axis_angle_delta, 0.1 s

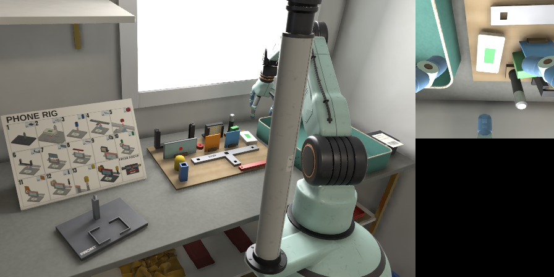R 604 -262 180, 15 -5 -99, 52 86 3, 88, tips 0 -52 147, 45 26 146, -45 26 146. Base. Camera -467 620 772, 75 -45 -48, -47 -88 8

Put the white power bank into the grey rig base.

position: 3.0 0.3 -0.9; rotation: 0.05 0.20 0.98 14.8; gripper: 8.8; thumb: 0.0 0.1 0.0; index: 0.0 0.0 0.0; middle: 0.0 0.0 0.0
base: 0.0 0.0 0.0
